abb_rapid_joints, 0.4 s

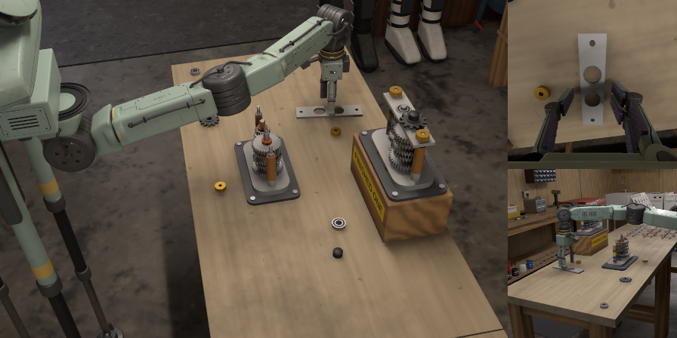R joints 4 101 -99 43 104 -92 49, 886 207 44, 0 0 -100, 19 98 0, 62. Torso joints 607. Base. Camera 459 -1108 1054, 11 73 -68, 98 -19 -4
MoveAbsJ [4.0,101.0,-98.9,43.0,103.8,-91.8,49.4], vmax, fine, tool0;
g_MoveTo 62.4;
Set_torso [606.7];
Set_base [0.0,0.0,0.0];

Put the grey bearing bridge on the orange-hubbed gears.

MoveAbsJ [4.5,99.1,-98.9,44.2,102.5,-90.2,49.5], vmax, fine, tool0;
Set_base [0.2,-0.1,0.0];
